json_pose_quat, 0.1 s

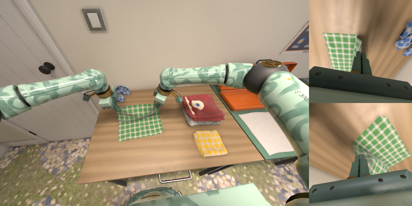R 536 -87 895, 11 18 -98, -86 50 0, 2. L 542 149 899, 6 -14 -99, 99 -8 7, 2. Base. Head -8 48. Camera 154 -11 1347, 66 -9 -74, -14 -99 0
{"right": {"position": [0.536, -0.087, 0.895], "rotation": [0.093, -0.496, 0.862, 0.052], "gripper": 0.002}, "left": {"position": [0.542, 0.149, 0.899], "rotation": [0.069, 0.733, 0.677, -0.025], "gripper": 0.002}, "base": [0.000, 0.000, 0.000], "head": [-0.139, 0.837]}

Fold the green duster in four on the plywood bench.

{"right": {"position": [0.534, -0.086, 0.894], "rotation": [0.102, -0.504, 0.856, 0.051], "gripper": 0.000}, "left": {"position": [0.534, 0.148, 0.900], "rotation": [0.080, 0.727, 0.682, -0.016], "gripper": 0.000}}
